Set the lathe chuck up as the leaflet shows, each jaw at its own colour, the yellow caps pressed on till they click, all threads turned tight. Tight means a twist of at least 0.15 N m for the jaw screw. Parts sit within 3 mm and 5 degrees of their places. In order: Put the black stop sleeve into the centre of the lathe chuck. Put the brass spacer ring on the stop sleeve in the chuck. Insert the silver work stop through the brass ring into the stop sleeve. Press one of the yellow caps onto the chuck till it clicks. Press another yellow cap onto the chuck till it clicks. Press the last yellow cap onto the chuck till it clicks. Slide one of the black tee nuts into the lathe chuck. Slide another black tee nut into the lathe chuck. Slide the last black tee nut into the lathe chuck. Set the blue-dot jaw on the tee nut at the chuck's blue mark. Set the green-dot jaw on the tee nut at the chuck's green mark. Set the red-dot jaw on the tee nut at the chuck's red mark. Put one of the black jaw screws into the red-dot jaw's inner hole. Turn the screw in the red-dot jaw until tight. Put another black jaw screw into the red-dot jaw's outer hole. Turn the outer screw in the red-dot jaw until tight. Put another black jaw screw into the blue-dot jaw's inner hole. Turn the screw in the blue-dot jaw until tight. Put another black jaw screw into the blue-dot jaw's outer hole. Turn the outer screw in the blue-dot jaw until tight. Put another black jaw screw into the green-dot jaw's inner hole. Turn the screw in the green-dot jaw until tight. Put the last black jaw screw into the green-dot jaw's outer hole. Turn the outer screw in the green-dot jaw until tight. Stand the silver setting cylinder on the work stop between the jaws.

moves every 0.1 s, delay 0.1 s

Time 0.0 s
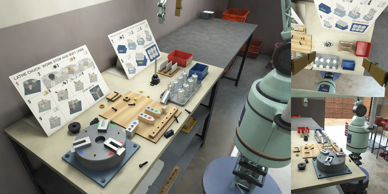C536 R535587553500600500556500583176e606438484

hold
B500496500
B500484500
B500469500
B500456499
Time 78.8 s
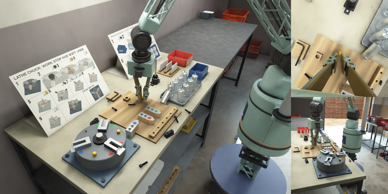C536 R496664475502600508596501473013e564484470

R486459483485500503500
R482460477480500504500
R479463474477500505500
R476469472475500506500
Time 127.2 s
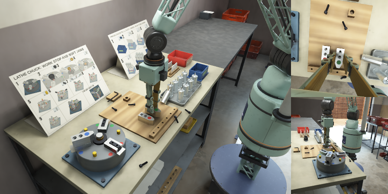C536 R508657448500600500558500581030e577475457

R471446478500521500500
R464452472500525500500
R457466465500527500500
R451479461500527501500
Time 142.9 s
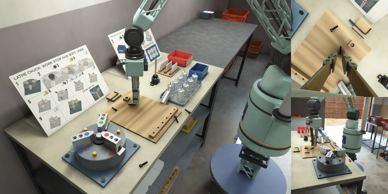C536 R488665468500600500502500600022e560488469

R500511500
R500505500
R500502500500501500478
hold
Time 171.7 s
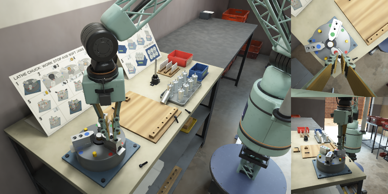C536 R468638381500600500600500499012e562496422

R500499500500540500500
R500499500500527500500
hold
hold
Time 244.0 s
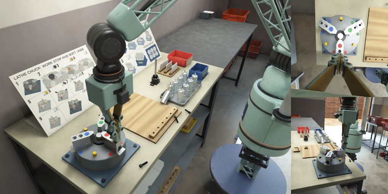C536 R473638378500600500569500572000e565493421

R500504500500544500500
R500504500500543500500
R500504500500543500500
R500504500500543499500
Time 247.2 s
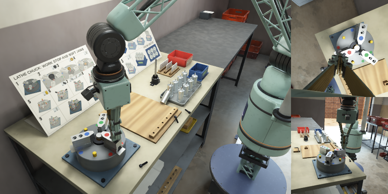C536 R473637378500600500442500582000e565493421

R500500500500458500500
R500500500500458500500
R500500500500458500500
R500500500500458500500
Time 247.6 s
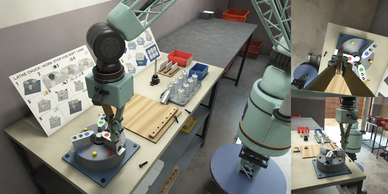C536 R473637378500600500406500534000e565493421

R500500500500458500500
R500500500500458500500
R500500500500458500500
R500500500500459500500
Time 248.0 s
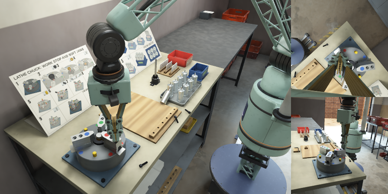C536 R473637378500600500404500473000e565493421

R500500500500458500500
R500500500500458500500
R500501500500458500500
R500501500500458500500
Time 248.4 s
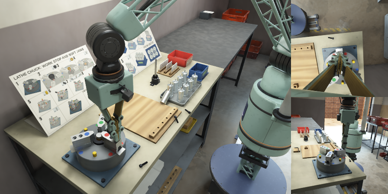C536 R473637378500600500437500422000e565494421

R500500500500459500500
R500500500500464500500
R500503500500478500500
R500505500500498500500
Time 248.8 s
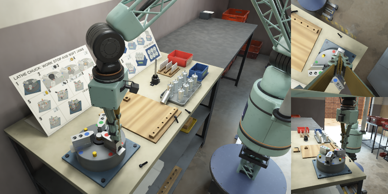C536 R473638378500600500487500401000e565494421

R500504500500520500500
R500504500500536500500
R500504500500543500500
R500504501500544500500
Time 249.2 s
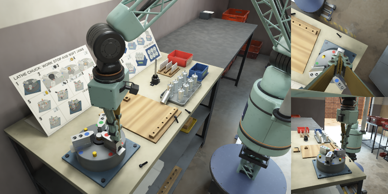C536 R473638378500600500457500410000e565494421

R499504501500543500500
R500504501500543500500
R500504500500543500500
R500504500500543500500
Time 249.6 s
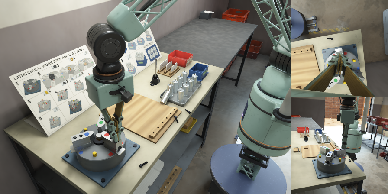C536 R473638378500600500413500452000e565493421

R500504500500543499500
R500504501500543499500
R500504501500543500500
R500504500500543500500
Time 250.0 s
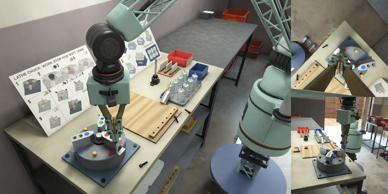C536 R473638378500600500401500511000e565494421

R500504500500543500500
R500504500500543499500
R500504500500543500500
R500504500500543500500
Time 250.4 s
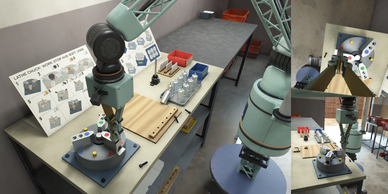C536 R473638378500600500425500566000e565494421

R500504500500543500500
R500504500500543500500
R500504500500544500500
R500504500500544500500
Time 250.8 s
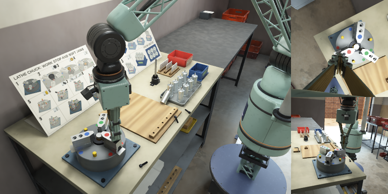C536 R473638378500600500477500597000e565493421

R500504500500543499500
R500504500500543499500
R500505500500543500500
R500505500500543501500
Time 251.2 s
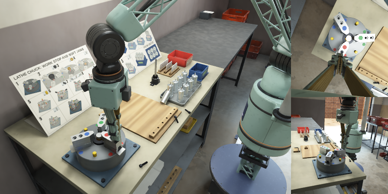C536 R473638378500600500537499593000e565494421

R500505500500543500500
R500505500500543499500
R500505501500544499500
R500505501500543501500
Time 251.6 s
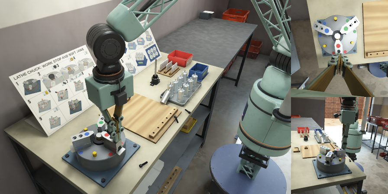C536 R473638378501600501584499554000e565494421

R500505501500543501500
R500505500500543500500
R499505500500543499500
R499505501500543499500
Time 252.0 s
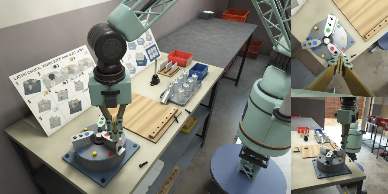C536 R473638378500600500600500496000e565494421

R500505501500543500500
R500505501500536501500
R500505500500520501500
hold
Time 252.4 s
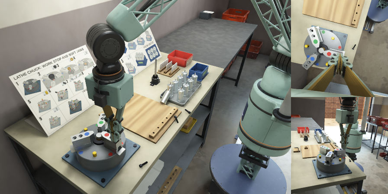C536 R473638378499600500584500445000e565493421

hold
R500502501
R500500501500498500500
R500500501500484500500
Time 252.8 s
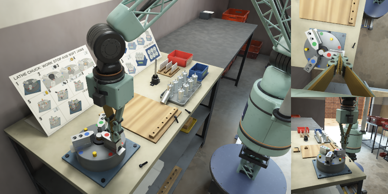C536 R473638378500600500583500444000e565493421

R500500500500468500500
R500500500500459500500
R500500500500458500500
R500500500500458500500
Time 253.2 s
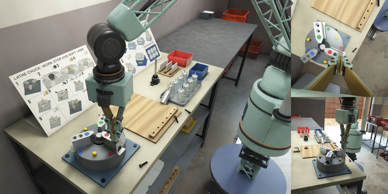C536 R473638378500600500599500487000e565493421

R500500500500458500500
R500500500501458500500
R500500500501458500500
R500500499500458500500
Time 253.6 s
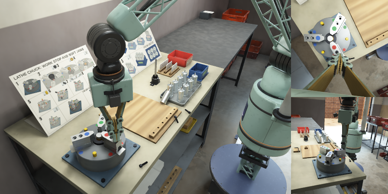C536 R473638378500600500588500547000e565493421

R500500500500458500500
R500500500500458500500
R500500500500458500500
R500500501500459500500
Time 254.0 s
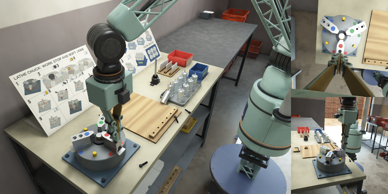C536 R473638378500600500545500589000e565493421

R500500500500459500500
R500500500500458500500
R500500500500458500500
R500500500500458500500
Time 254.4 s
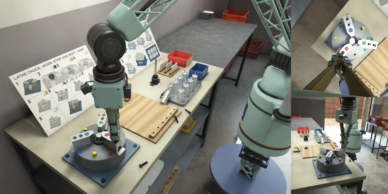C536 R473638378500600500485500599000e565493421

R500500500500458500500
R500500500501459500500
R500500500501458500500
R500500499500458500500
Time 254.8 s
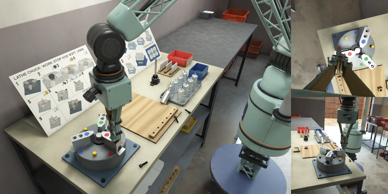C536 R473638378500600500431500572000e565493421

R500500500500458500500
R500500501500458500500
R500500500500458500500
R499500500500458500500
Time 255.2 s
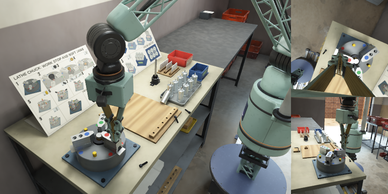C536 R473638378500600500402500519000e565493421

R500500500500458500500
R500500500500458500500
R500500500500458500500
R500500500500458500500
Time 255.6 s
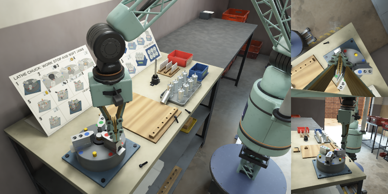C536 R473638378500600500409500459000e565493421

R500500500500458500500
R500500500500459500500
R500500500500458500500
R500500500500458500500
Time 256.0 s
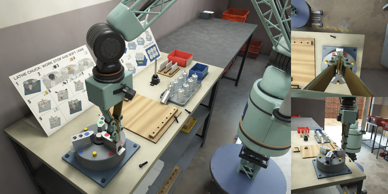C536 R473638378500600500449500414000e565493421

R500501500500463500500
R500503500500479500500
R500505500500498500500
R500505500500520500500
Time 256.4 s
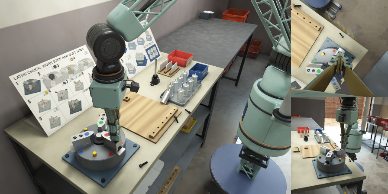C536 R473638378500600500489500401000e565494421

R500505500500536500500
R500505500500543500500
R500505500500544500500
R500505500500543499500
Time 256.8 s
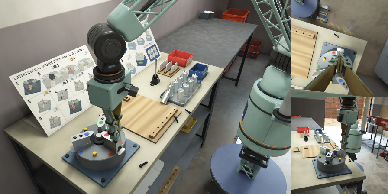C536 R473638378499600500443500418000e565493421

R500505500500543499500
R500505500500543500500
R500505500500543501500
R500505500500543500500
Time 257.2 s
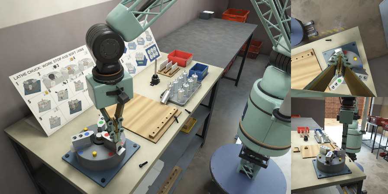C536 R473638378500600500406500465000e565493421

R499505500500543499500
R499505500500543499500
R499505500500544500500
R500505500500543501500
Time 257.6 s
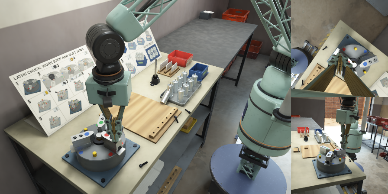C536 R473638378500600500403500525000e565494421

R500505500500543500500
R500505500500543500500
R499505501500543499500
R500505501500544500500
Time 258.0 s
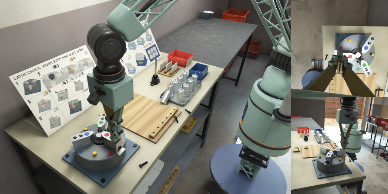C536 R473638378500600500435500576000e565494421

R500505501500544500500
R500505500500543500500
R500505500500543499500
R500505500500543500500
